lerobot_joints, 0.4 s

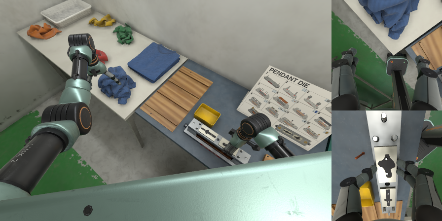R joints -27 38 121 34 -89 -116, 284 -348 103, -2 1 -100, -69 72 2, 43, tips 0 -30 146, 12 29 147, -12 29 147. L joints 51 0 48 0 -99 90, 657 237 219, 0 0 -100, 0 -100 0, 126, tips 0 75 145, 12 -74 147, -12 -74 147. Torso joints 863. Base. Camera 120 -10 807, 50 -7 -87, -14 -99 0
{"right_j1.pos": -26.9, "right_j2.pos": 37.6, "right_j3.pos": 120.8, "right_j4.pos": 34.0, "right_j5.pos": -89.2, "right_j6.pos": -115.7, "right_grip.pos": 34, "right_thumb_x.pos": 0.0, "right_thumb_y.pos": -30.4, "right_thumb_z.pos": 145.6, "right_index_x.pos": 11.5, "right_index_y.pos": 29.5, "right_index_z.pos": 147.0, "right_middle_x.pos": -11.5, "right_middle_y.pos": 29.3, "right_middle_z.pos": 146.9, "left_j1.pos": 51.2, "left_j2.pos": 0.0, "left_j3.pos": 48.0, "left_j4.pos": 0.0, "left_j5.pos": -99.1, "left_j6.pos": 90.0, "left_grip.pos": 100, "left_thumb_x.pos": 0.0, "left_thumb_y.pos": 75.1, "left_thumb_z.pos": 145.5, "left_index_x.pos": 11.5, "left_index_y.pos": -74.1, "left_index_z.pos": 146.5, "left_middle_x.pos": -11.5, "left_middle_y.pos": -74.1, "left_middle_z.pos": 146.5, "t1.pos": 862.6, "forward.pos": 0.0, "left.pos": 0.0, "turn_left.pos": 0.0}

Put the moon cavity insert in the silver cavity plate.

{"right_j1.pos": -26.9, "right_j2.pos": 37.6, "right_j3.pos": 120.8, "right_j4.pos": 33.8, "right_j5.pos": -89.1, "right_j6.pos": -115.7, "right_grip.pos": 43, "right_thumb_x.pos": 0.0, "right_thumb_y.pos": -35.6, "right_thumb_z.pos": 145.4, "right_index_x.pos": 11.5, "right_index_y.pos": 35.2, "right_index_z.pos": 146.7, "right_middle_x.pos": -11.5, "right_middle_y.pos": 35.1, "right_middle_z.pos": 146.6, "left_j1.pos": 51.2, "left_j2.pos": 0.0, "left_j3.pos": 47.9, "left_j4.pos": 0.0, "left_j5.pos": -99.1, "left_j6.pos": 90.0, "left_grip.pos": 100, "left_thumb_x.pos": 0.0, "left_thumb_y.pos": 75.2, "left_thumb_z.pos": 145.4, "left_index_x.pos": 11.5, "left_index_y.pos": -74.1, "left_index_z.pos": 146.5, "left_middle_x.pos": -11.5, "left_middle_y.pos": -74.1, "left_middle_z.pos": 146.5, "t1.pos": 862.6, "forward.pos": 0.0, "left.pos": 0.0, "turn_left.pos": 0.0}
